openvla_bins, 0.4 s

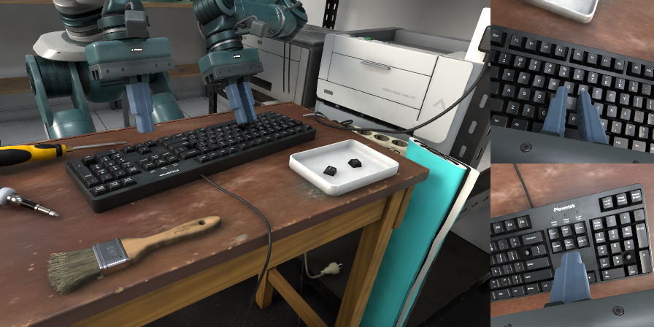R -153 -60 531, 12 95 27, -76 27 -59, 0. L 1 -89 658, 28 96 7, -77 27 -58, 14. Base. Camera 289, 7 -87 -49

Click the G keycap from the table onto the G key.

128 128 128 128 128 128 0 127 135 132 128 128 128 68 128 128 128
